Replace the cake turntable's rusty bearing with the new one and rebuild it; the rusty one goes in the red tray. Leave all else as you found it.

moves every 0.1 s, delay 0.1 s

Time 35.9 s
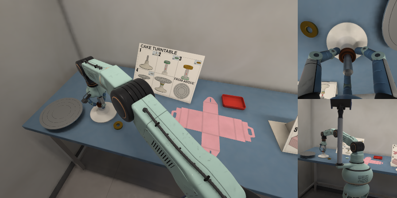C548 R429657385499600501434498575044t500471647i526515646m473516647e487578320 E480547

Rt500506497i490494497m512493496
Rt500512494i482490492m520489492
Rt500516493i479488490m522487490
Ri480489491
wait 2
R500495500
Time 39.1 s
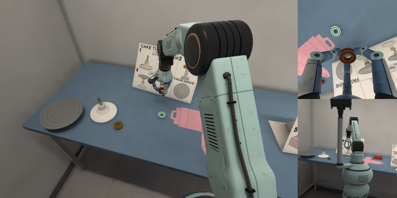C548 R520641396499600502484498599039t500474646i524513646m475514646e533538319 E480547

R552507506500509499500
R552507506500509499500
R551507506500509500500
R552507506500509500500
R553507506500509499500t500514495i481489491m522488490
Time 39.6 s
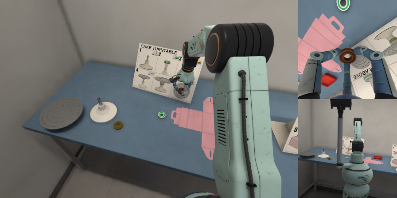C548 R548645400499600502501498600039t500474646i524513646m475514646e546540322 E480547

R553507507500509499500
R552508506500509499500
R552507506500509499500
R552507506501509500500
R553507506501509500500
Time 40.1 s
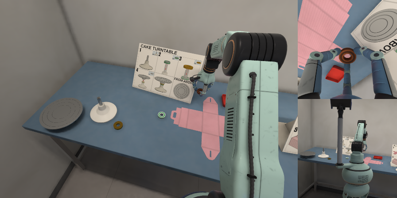C548 R577649403500600501518499598039t500473646i524512645m475513646e559547327 E480547

R554507506500509499500
R553507507500509499500
R551507507500509500500
R551507506500509500500
R551507506501508499500
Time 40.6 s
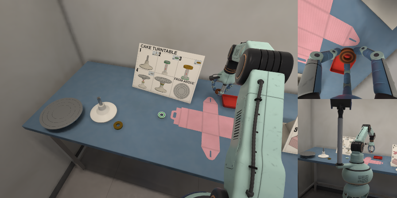C548 R606653407500600501535499594039t500473646i525512645m475513646e575560331 E480547

R550508506501508499500
R542508504500507499500
R531508503500505500500m520488490
R519507502501504500500
R510507501
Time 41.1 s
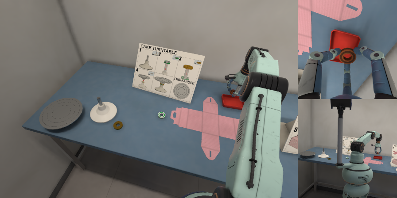C548 R630657410500600501547499588039t500473646i524512645m475513646e588582333 E480547

hold
hold
hold
R500500500
hold
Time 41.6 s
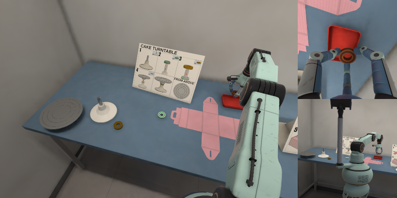C548 R633659410501600502549498587039t500473646i524512645m475513646e590586334 E480547

hold
R499503499
R498509497
R497518495
R496526494
R497526495
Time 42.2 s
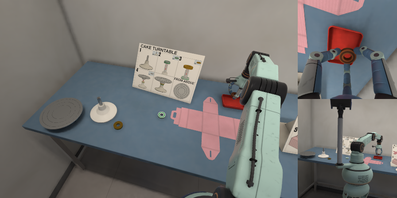C548 R632663409501600502549498587039t500473646i524512645m475513646e589584333 E480547

R498522497
R499515499
R500507500t500511496i484493494m516490493
R500502500t500504499i495497498m506497498
Rt500499500i501500500m499501500
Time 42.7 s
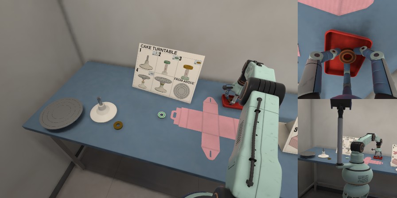C548 R631674407501600502549498587039t500473646i524512646m475513646e589586334 E480547

Rt500497500i503501500m498502500
Rt500497500m498501500
Ri502501500
Rt500498500i501501500m499500500
Rt500498500
hold
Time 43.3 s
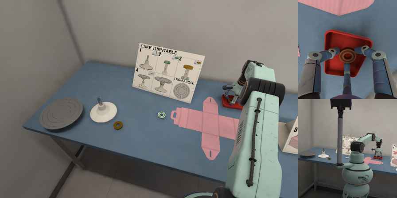C548 R631674407501600502549498587046t500469646i528514646m472515646e589586334 E480547

hold
R500495500t500499500
R500489500
R500479500i500501500m500501500
R498472499t500494500i505504500m495504500
R491473498500498500500i505505500
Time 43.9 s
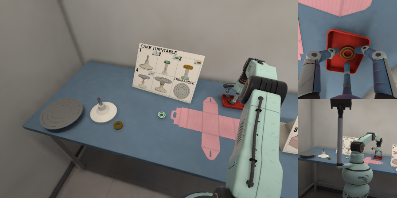C548 R631669407501600502549498587048t500468646i528514646m472515646e589583333 E480547

R481478497499497500500
R469487494499496500500
R459494491500494500500
R452498489500492500500
R449499488500492500500
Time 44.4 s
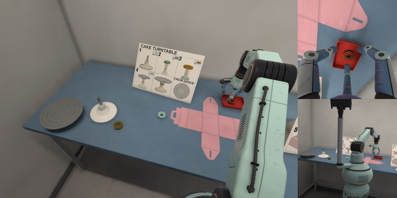C548 R618659405501600502543498590060t500462646i533519646m467519646e581565331 E480547

R450500488500493500500t500499501i500500501
R449500489500492501500
R449500489499492501500
R450500489499492500500
R449500488499491500500
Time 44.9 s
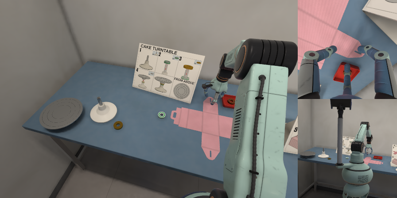C548 R591659398501600502529498596061t500461647i533519647m467519646e566549327 E480547

R451499488500491501500
R451500489500491501500
R450500489500490500500
R450500489499490500500
R451500489499490501500
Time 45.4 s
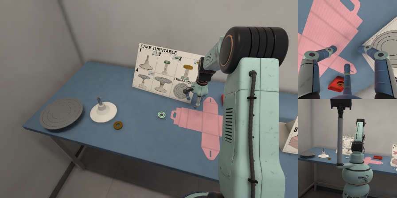C548 R563659391501600502511497599061t500461647i533519647m467519646e552541323 E480547

R449500488500490501500
R451499488500490500500
R451499489500490500500
R451500489500490501500
R457502490499490501500
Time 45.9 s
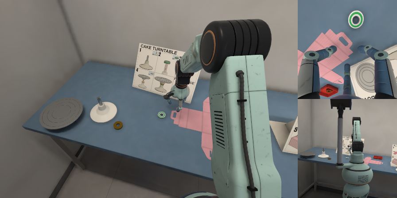C548 R535659385501600502492498600061t500461647i533519647m467519646e539537319 E480547

R463503492499491501500
R475505495500494501500
R487505497
R495503498500499500500
hold
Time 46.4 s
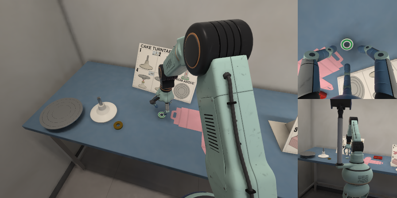C548 R519660381500600502479498598061t500461647i533519647m467519646e531537318 E480547

R500500500
hold
hold
R500505499t500503499i496498499m503499500
R499512499t500509498i490494497m510495498
R498520498t500504499i496498499m504498499
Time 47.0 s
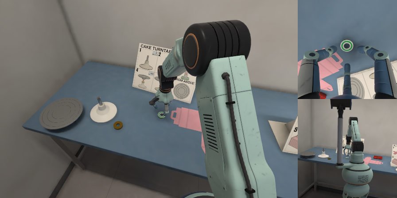C548 R518662380500600502479498598057t500463646i531518646m468518646e531537318 E480547

R498525497500499500500t500499501i502501501m499501501
R498525497t500497501
R498521498
R499514499
R500507500m499500500
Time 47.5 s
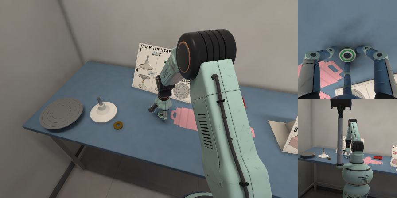C548 R517674379500600502478498597055t500464647i530518647m470518647e529544323 E480547

Rt500506500i495497500m505497500
Rt500511500i491495500
Ri495497500
Rt500505500i495497500m505497500
Rt500499500i498499499m502499499
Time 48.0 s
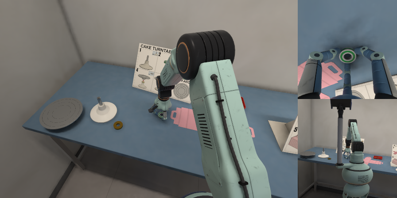C548 R517674379500600502478498597042t500472647i525514647m473516647e529544324 E480547

Rt500506498i490494496m510494496
Rt500513495i482490492m517490492
Rt500518493i478488489m522488490
R500503501
hold
Ri480488490
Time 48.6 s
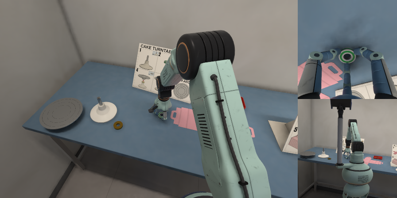C548 R517675379500600501478499597038t500473645i523513646m475514646e529545324 E480547

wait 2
R500498501
R499491501
R495481501501499500500
R490474501500498500500
R479474501500496500500
R468476503500494500500
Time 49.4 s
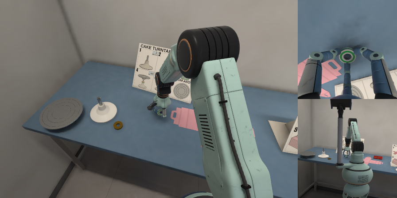C548 R515668379500600502476498597038t500474646i523513646m475514646e528541321 E480547

R459479503500492500500
R454480503500491500500
R453480503500491500500
R453481504500491501500
R453482504500492501500
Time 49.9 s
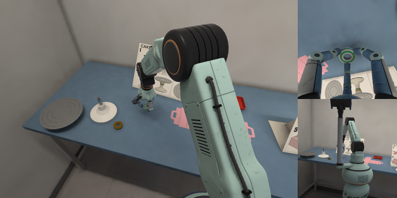C548 R493656381500600502462498593038t500474646i523513646m475514646e519539316 E480547

R453481503500492500500
R453481503500492500500
R454482503500493501500
R454482503500493501500
R453481504500493500500
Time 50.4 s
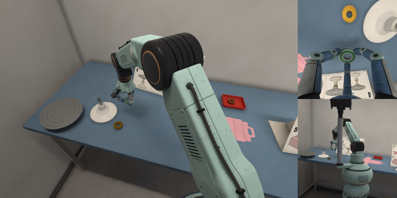C548 R467646382499600502449498586038t500474646i523513646m475514646e508544315 E480547

R453483504500493500500
R453486504500493501500i480487490
R454491504500494501500
R457495503500495500500
R466500502500496500500
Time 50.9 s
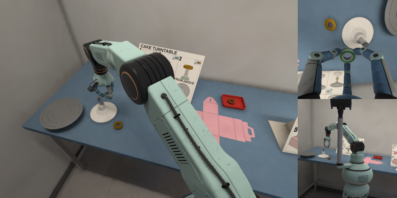C548 R441637384499600501438498579038t500474646i523513646m475514646e495558317 E480547

R474504501501497501500
R485506501501498501500
R493506501
hold
hold
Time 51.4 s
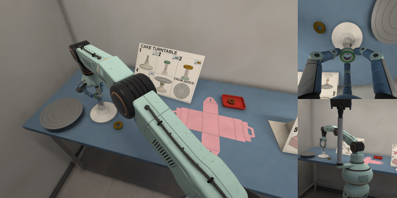C548 R429639385499600502434498575038t500474646i523513646m475514646e487573318 E480547

hold
R500500500
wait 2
R500500500
R500502499
R500503499
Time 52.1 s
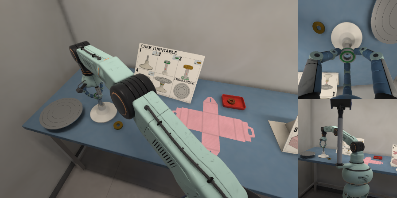C548 R429640385499600502434498575038t500474646i523513646m475514646e487573318 E480547

R500504500
R500504500
R500504500
R500504500i481486490
R500504500
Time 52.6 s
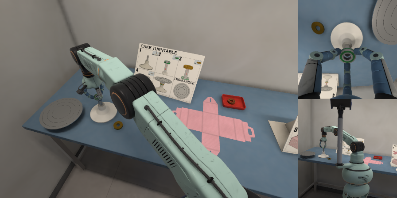C548 R429642385499600502434498575038t500474646i523513646m475514646e487573318 E480547

R500503500
hold
hold
R500505500
R500511500
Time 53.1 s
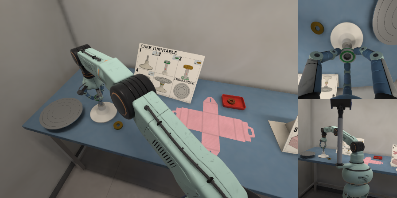C548 R429643385499600502434498575038t500473646i523512646m475514646e487573318 E480547

R500519500
R500523500
R499522500
R499517500
R500512499
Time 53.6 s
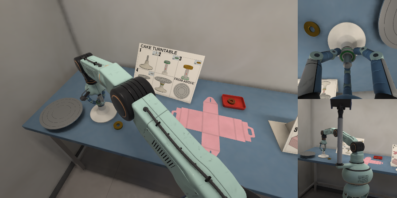C548 R429653385499600502434498575038t500473646i523512646m475514646e487576319 E480547

R500507499t500513495i484491493m515491494
Rt500504498i495497498m505497498
Rt500499500i501500500m499500500
Rt500497500i503501500m498502500
R500500500t500495500i504502500m497502500
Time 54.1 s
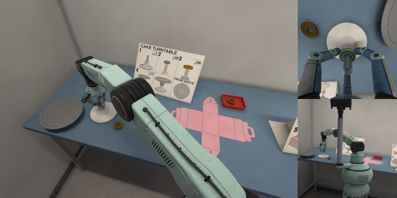C548 R429656385499600502434498575042t500472646i525513646m473515646e487577319 E480547

Rt500494500i506503500m496503500
Ri504503500m497502500
Rm499501500
Rt500499501
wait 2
R500494500
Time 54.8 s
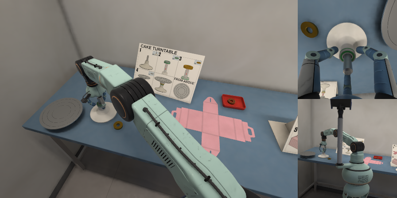C548 R429656385499600502434498575054t500465647i530517646m470518646e487577319 E480547

R500487500
R500477500
R500470500
R501466499
R503467497t500494500i505504500m495503500
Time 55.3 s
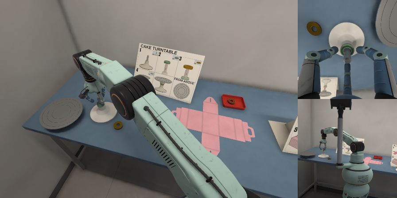C548 R429647385499600502434498575054t500465647i530517646m470518646e487574319 E480547

R507477493t500493500i506504500m494503500
R512486489
R518494484
R522501480
R525511476499501500500
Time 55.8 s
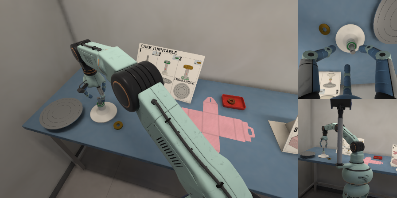C548 R434636380499600502434498575066t500458647i535521646m464521646e492558314 E480547

R526520475
R526530476
R525536477500501499500
R523537479
R520534481
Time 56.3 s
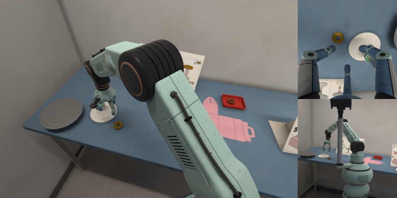C548 R448648367499600502435498576067t500458647i536521646m464521646e499544308 E480547

R514526487
R508517493
R503508497
hold
hold
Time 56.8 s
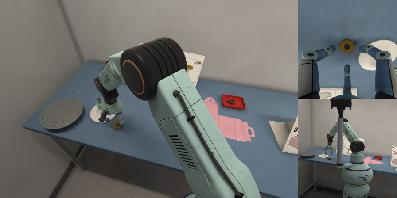C548 R455660361499600502436498577067t500458647i536521646m464521646e500543308 E480547

hold
hold
R500506500t500503500i497498500m503498500
R500512500t500509498i490494498m510494498
R500520501t500504499i496497499m505498499
R500526501t500499501i502501501m498501501
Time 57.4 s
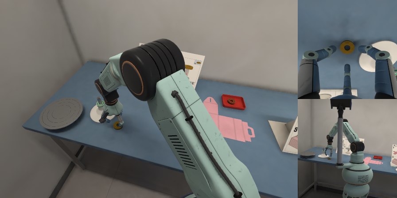C548 R455663361499600502436498577059t500462646i532519646m467519646e499544309 E480547

R500525500t500496501
R500521500
R500514500m499501500
R500507500
R500503500
